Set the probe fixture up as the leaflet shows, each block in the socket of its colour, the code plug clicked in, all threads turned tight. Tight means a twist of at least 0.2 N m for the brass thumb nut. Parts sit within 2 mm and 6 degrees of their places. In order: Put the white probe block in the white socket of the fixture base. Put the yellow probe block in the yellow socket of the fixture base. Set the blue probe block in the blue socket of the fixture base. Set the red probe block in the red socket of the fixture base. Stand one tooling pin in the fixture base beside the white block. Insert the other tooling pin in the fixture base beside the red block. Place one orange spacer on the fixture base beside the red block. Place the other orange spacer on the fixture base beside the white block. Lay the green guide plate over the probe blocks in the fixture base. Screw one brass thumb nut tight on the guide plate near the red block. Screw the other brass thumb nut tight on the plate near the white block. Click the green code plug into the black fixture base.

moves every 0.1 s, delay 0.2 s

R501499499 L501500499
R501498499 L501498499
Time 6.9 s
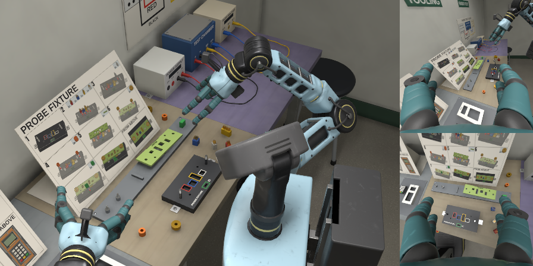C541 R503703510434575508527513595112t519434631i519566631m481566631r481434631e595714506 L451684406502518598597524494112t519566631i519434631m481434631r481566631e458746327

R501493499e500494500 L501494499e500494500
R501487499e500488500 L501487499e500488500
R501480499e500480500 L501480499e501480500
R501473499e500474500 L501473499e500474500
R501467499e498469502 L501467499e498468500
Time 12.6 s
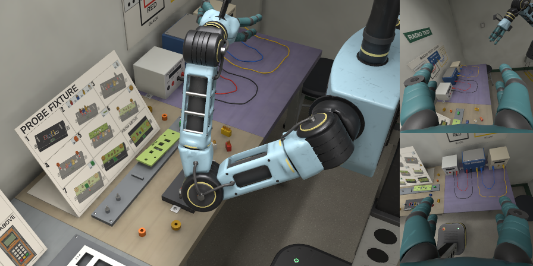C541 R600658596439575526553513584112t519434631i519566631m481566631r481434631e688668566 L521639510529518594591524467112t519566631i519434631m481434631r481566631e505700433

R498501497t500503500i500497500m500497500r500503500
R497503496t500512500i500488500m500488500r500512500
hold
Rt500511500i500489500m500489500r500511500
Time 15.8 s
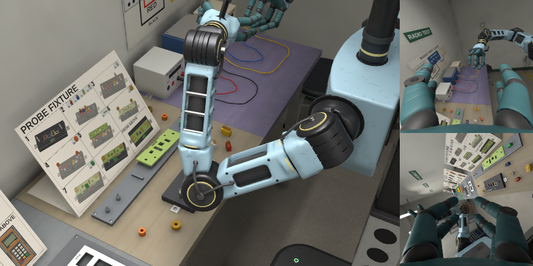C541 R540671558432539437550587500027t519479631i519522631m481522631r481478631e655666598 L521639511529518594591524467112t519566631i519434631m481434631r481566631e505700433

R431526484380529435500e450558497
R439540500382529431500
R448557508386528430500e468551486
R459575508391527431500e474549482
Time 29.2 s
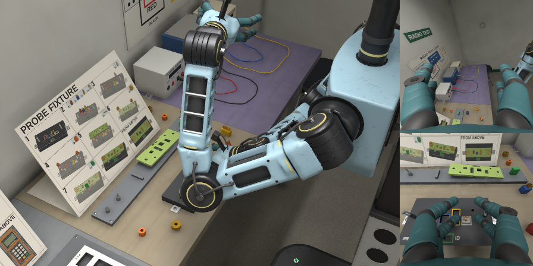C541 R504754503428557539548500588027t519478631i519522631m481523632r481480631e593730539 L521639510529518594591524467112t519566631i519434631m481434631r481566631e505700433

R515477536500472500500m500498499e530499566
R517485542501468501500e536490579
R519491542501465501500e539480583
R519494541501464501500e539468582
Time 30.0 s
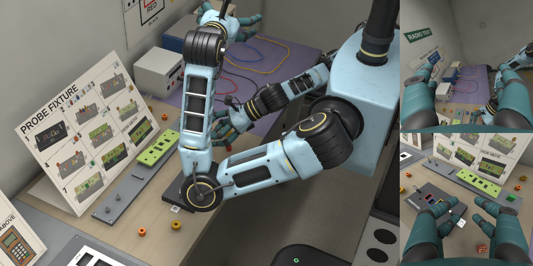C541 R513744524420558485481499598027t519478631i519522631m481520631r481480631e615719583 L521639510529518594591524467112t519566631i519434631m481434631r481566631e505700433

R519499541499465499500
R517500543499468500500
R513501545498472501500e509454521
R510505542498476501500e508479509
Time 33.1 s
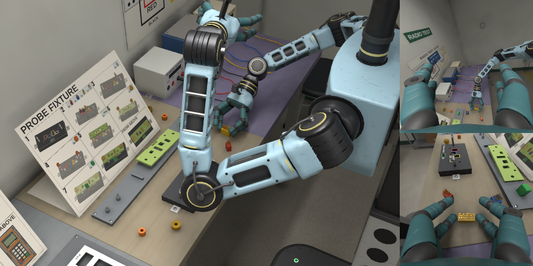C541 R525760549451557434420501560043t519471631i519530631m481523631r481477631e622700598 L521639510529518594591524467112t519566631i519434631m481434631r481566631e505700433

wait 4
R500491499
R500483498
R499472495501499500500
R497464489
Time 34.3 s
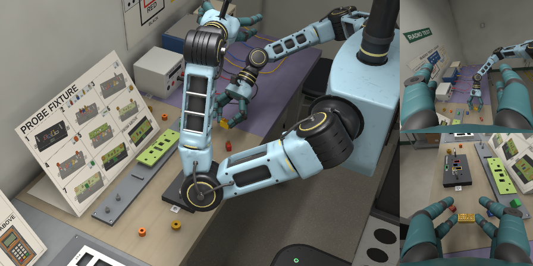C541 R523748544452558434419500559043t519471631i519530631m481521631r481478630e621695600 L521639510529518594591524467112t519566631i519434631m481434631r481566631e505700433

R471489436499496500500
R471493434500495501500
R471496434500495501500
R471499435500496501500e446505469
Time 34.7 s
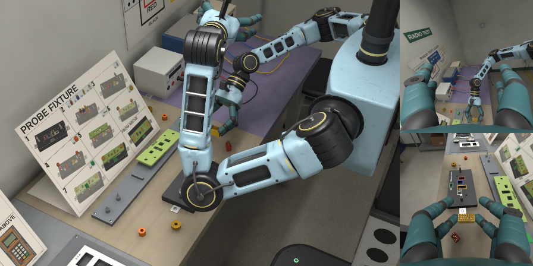C541 R512742523456557431416501554043t519470631i519530631m481521631r481478630e604696596 L521639510529518594591524467112t519566631i519434631m481434631r481566631e506700433

R473506440500497500500
R476513447500498500500
R483522460500498500500
R489527473
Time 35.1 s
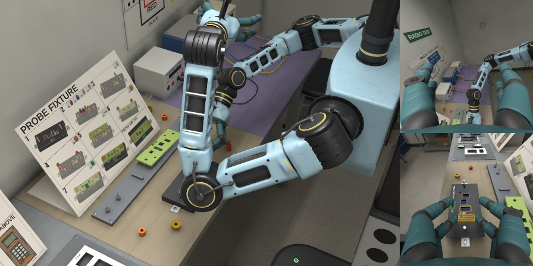C541 R504743506459557429414501551043t519470631i519530631m481521631r481478630e591697589 L521639510529518594591524467112t519566631i519434631m481434631r481566631e505700433

R495528486
R499524494
R500516498
hold
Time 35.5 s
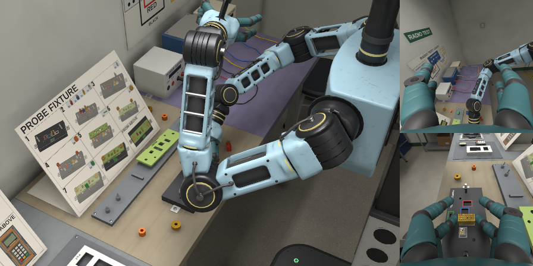C541 R500751497460557428413501549043t519470631i519530631m481521631r481478630e583702580 L521639510529518594591524467112t519566631i519434631m481434631r481566631e505700433

R501503500
hold
hold
hold
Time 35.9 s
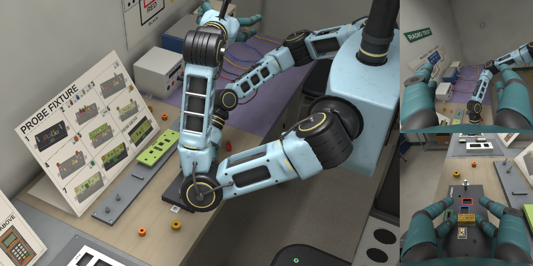C541 R500754497460557428413501549043t519470631i519530631m481521631r481478630e583704578 L521639510529518594591524467112t519566631i519434631m481434631r481566631e505700433

R501501500
R500502500501500500500
R500502500
R501502500
hold
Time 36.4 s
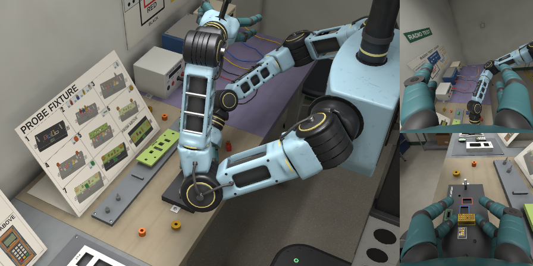C541 R499754497460557429413501549043t519470631i519530631m481521631r481478630e583704578 L521639510529518594591524467112t519566631i519434631m481434631r481566631e505700433

R501501500
R501500500
hold
hold
hold
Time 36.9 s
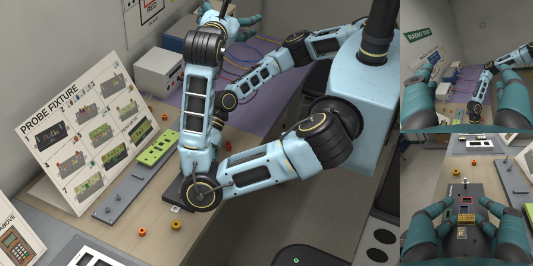C541 R499755497460558429413501549043t519470631i519530631m481521631r481478630e583704577 L521639510529518594591524467112t519566631i519434631m481434631r481566631e505700433

hold
R502500500
R502502500
R501503499
R501504499
R501505500
R501505500
hold
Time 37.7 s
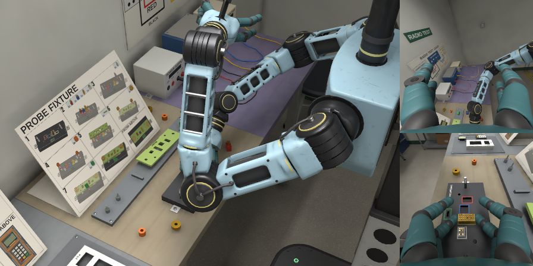C541 R499756496460558429413501549043t519470631i519530631m481521631r481478630e583705577 L521639510529518594591524467112t519566631i519434631m481434631r481566631e505700433

hold
hold
hold
Rm500510500r500493500
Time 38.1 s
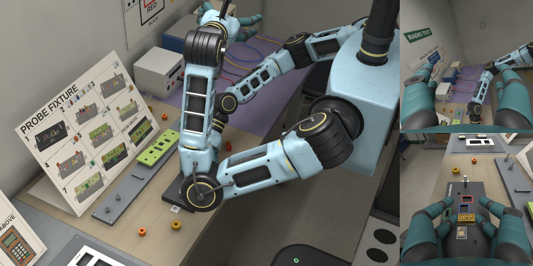C541 R499757497460558429413500549043t519470631i519530631m481521631r481478630e583706576 L521639510529518594591524467112t519566631i519434631m481434631r481566631e505700433

Rr500489500
hold
Rm500512500r500489500
Rm500512500r500494500
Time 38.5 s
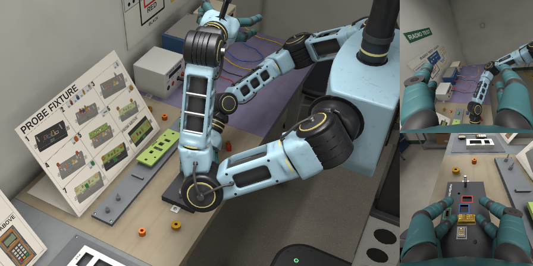C541 R499757496460558429413500549043t519470631i519530631m481525630r481473630e583706576 L521639510529518594591524467112t519566631i519434631m481434631r481566631e506700433

Rr500499500
Rm500505501r500507500
Rm500498502r500509500
Rm500495502
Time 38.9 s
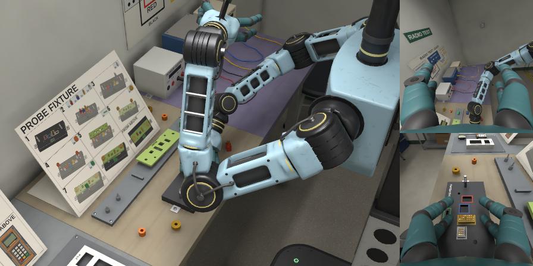C541 R499757496460558429413500549043t519470631i519530631m481534630r481467630e583706576 L521639510529518594591524467112t519566631i519434631m481434631r481566631e505700433

hold
hold
R502502499
hold
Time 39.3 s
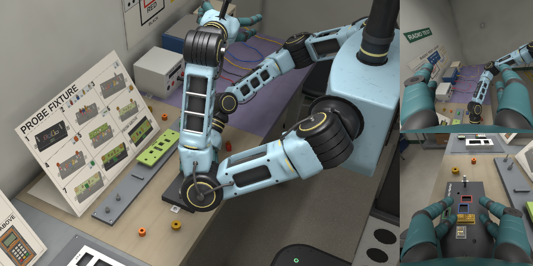C541 R499757497459558429413500550043t519470631i519530631m481532632r481475630e583706577 L521639510529518594591524467112t519566631i519434631m481434631r481566631e505700433

hold
R502493499
R502483500
R502471506e499485512
R503464515499499500500e503482517
R505467532499498500500e512485522
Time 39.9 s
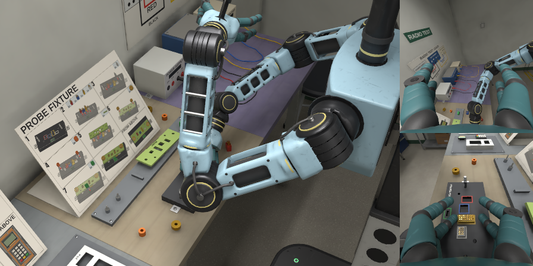C541 R499755497460558429413500550043t519470631i519530631m481531632r481475630e583705577 L521639510529518594591524467112t519566631i519434631m481434631r481566631e505700433

R507474548499497501500e521491524
R507484561499496501500e527497524
R508492568498496501500e528500521
R508496571498495501500
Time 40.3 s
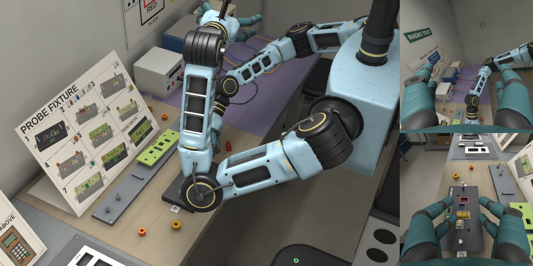C541 R500745505460557428413500549043t519470631i519530631m481530632r481476630e587700584 L521639510529518594591524467112t519566631i519434631m481434631r481566631e505700433

R508498572498495501500
R508502570
R508506565499496501500
R507513554
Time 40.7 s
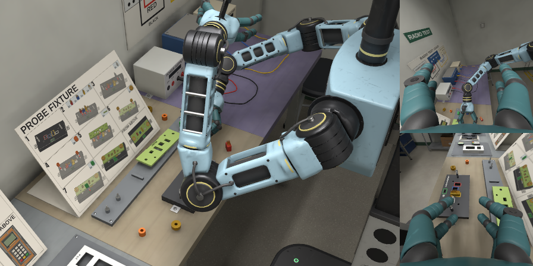C541 R503743530464556425410500544043t519470631i519530631m481530632r481476630e597700591 L521639510529518594591524467112t519566631i519434631m481434631r481566631e505700433

R506519543499497501500
R504523528
R503524515
R502517506
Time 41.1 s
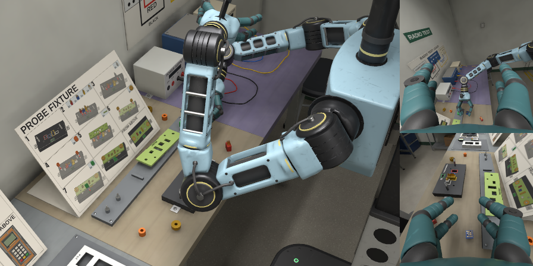C541 R505746546466555424409500541043t519470631i519530631m481530632r481476630e599701592 L521639510529518594591524467112t519566631i519434631m481434631r481566631e505700433

hold
R501503500
hold
hold
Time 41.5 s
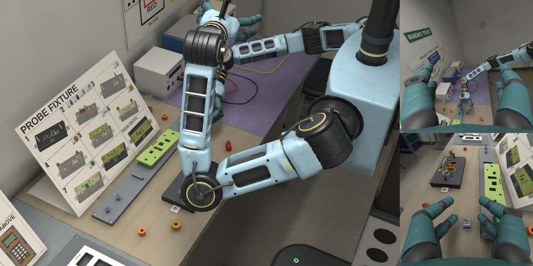C541 R506753550466554423408500540043t519470631i519530631m481530632r481476630e599703590 L521639510529518594591524467112t519566631i519434631m481434631r481566631e505700433

hold
R501503501t500505500i500495500m500493499r500502501
R501507502500501500500
R501512501t500505500
R501515500t500501500i500499500m500499500r500500501e495503495
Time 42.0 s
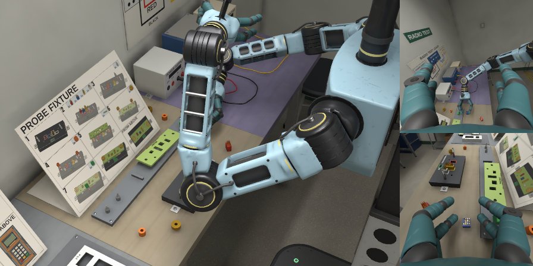C541 R506754550466554423409500540037t519474631i519527631m481526631r481477631e599704590 L521639510529518594591524467112t519566631i519434631m481434631r481566631e505700433

R501515500t500506499i500491498m500490498r500509498
R501512500t500502500i500497500m500499500r500501500
R501508500t500506498i500491498m500491497r500509497
Rt500499501i500501501m500503501r500496501
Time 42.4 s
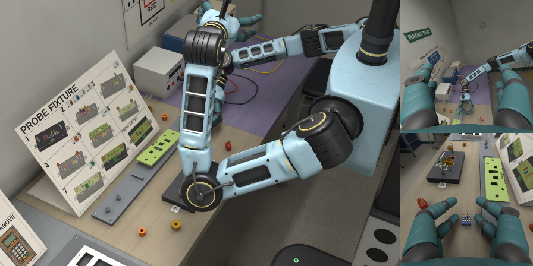C541 R506758550466554423409500541029t519478631i519522630m481521631r481480631e598704588 L521639510529518594591524467112t519566631i519434631m481434631r481566631e505700433

Ri500502501
hold
Rt500499500
Rr500499500
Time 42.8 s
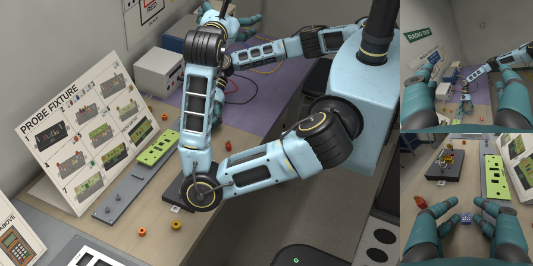C541 R506760550465554423409500541028t519478632i519522631m481521631r481479631e597705588 L521639510529518594591524467112t519566631i519434631m481434631r481566631e505700433

Rm500490499r500510499
Rm500484495r500516495
Rm500484495r500516495
Rm500485494r500515494
Rm500485494r500515494
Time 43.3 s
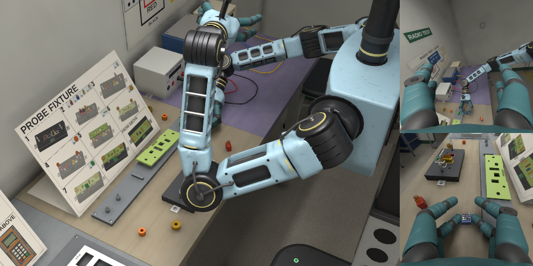C541 R506760550465554423409500541029t519477631i519522631m481515630r481485630e597705588 L521639510529518594591524467112t519566631i519434631m481434631r481566631e505700433

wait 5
R501492499
R501483498
R500473492
R500467485500501500500
R498467470
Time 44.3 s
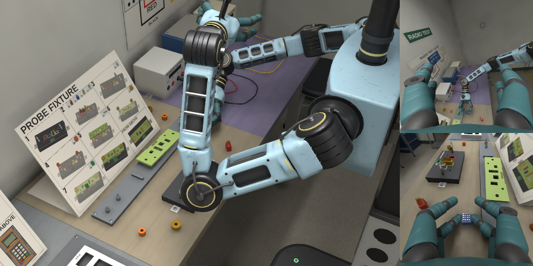C541 R506756550465554424409500541029t519477631i519522631m481514630r481485630e598704589 L521639510529518594591524467112t519566631i519434631m481434631r481566631e505700433

R496471456500502500500
R495479443500502500500e490495498
R494486435500503500500e485497494
R493491430499503500500e480499489
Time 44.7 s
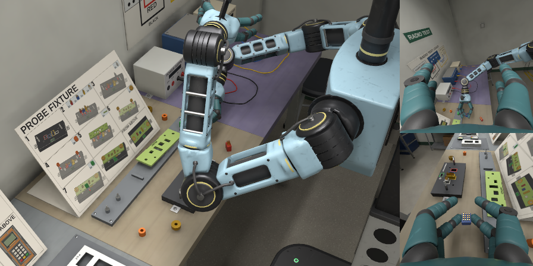C541 R504747540464555424410500543029t519477631i519522631m481514630r481485630e599701591 L521639510529518594591524467112t519566631i519434631m481434631r481566631e505700433

R493494428499503500500e476500485
R493496428499503501500e473500482
R494498430500503501500
R494501434500503501500
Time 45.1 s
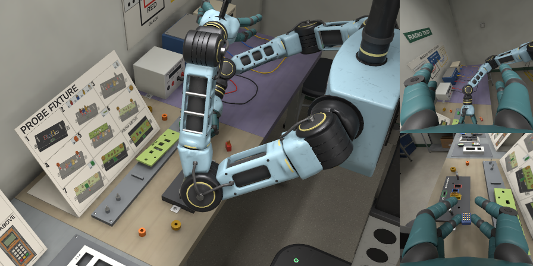C541 R501744515462555426411500546029t519477631i519522631m481514630r481485630e591701587 L521639510529518594591524467112t519566631i519434631m481434631r481566631e505700433

R495506441
R496514453500502500500
R498520466
R499522480
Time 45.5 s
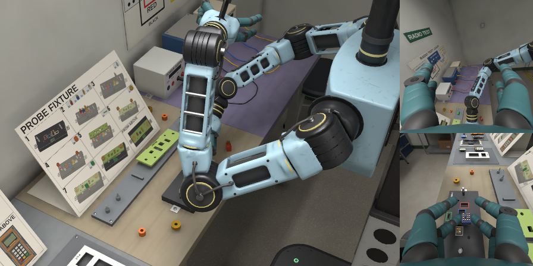C541 R498745498460555427412500548029t519477631i519522631m481514630r481485630e584701581 L521639510529518594591524467112t519566631i519434631m481434631r481566631e505700433

R501521490
R501514496500501501500
R501508499
hold
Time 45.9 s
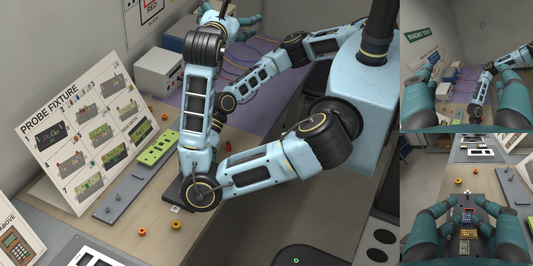C541 R498752491459555427413500549029t519477631i519522631m481514630r481485630e581704575 L521639510529518594591524467112t519566631i519434631m481434631r481566631e505700433

hold
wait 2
R501500500
R501501500
R501502500
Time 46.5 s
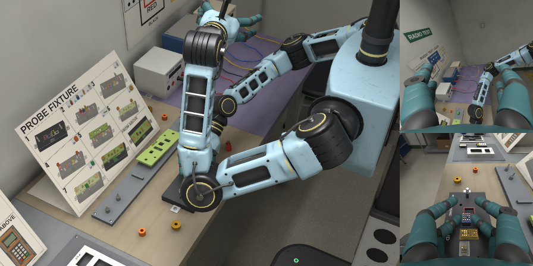C541 R497754491458554427413500549029t519477631i519522631m481514630r481485630e581705574 L521639510529518594591524467112t519566631i519434631m481434631r481566631e505700433

R501502500
hold
R501501500501500500500
R501500500
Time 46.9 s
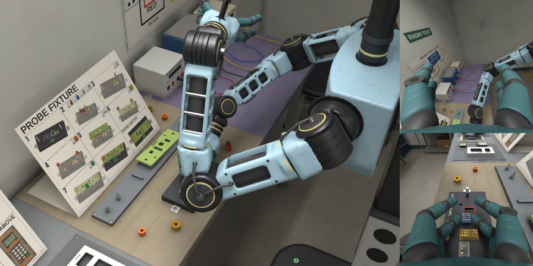C541 R497754491458554427413500549029t519477631i519522631m481514630r481485630e581706574 L521639510529518594591524467112t519566631i519434631m481434631r481566631e505700433

hold
hold
hold
hold
R502500499
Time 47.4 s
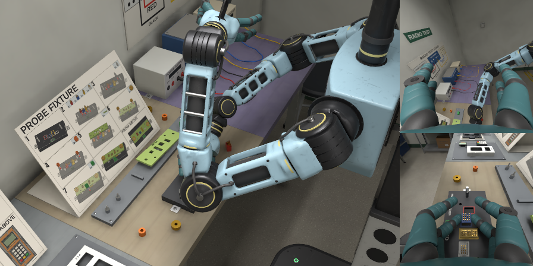C541 R497755491458555428413499549029t519477631i519522631m481514630r481485630e581705574 L521639510529518594591524467112t519566631i519434631m481434631r481566631e505700433

hold
R502502500
R501503500
R501504500
R501505500
R501505500
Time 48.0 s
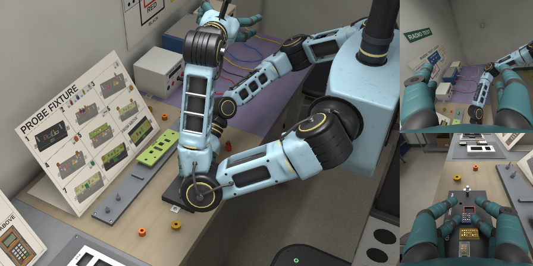C541 R497756490458555428413500549029t519477631i519522631m481514630r481485630e581706573 L521639510529518594591524467112t519566631i519434631m481434631r481566631e505700433

hold
hold
hold
Rm500504500r500495500
